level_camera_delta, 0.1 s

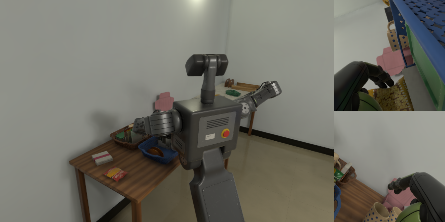R 252 598 1462, -45 82 35, -64 -57 51, 96, tips 15 -10 124, 24 103 125, 7 103 126, -10 41 66, -21 39 60. L 35 712 1415, -74 33 59, -57 15 -80, 59, tips 15 -10 124, 24 -83 125, 7 -85 126, -10 -40 65, -21 -39 59. Base. Camera 830, 1 36 93, 100 -2 0

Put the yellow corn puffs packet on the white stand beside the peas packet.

R500500500t500500500i500500500m500500500r500500499l499500499 L499514500498500498498t500499500i500500500m500500500r500500499l500500500 B500500500
